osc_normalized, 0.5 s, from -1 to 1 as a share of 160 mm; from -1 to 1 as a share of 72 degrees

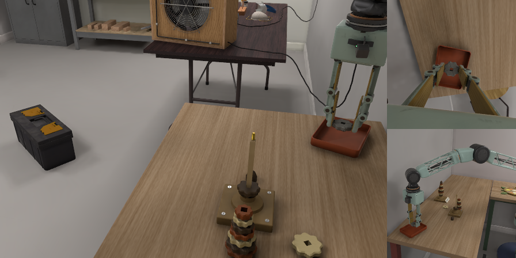R 882 659 886, -1 -1 -100, -96 29 0, 49. Base. Camera 690 -229 1323, -20 85 -49, 97 23 0

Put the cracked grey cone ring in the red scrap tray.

[0.027, 0.044, -0.056, 0.000, 0.000, 0.000, 0.47, 0.000, 0.000, 0.000]
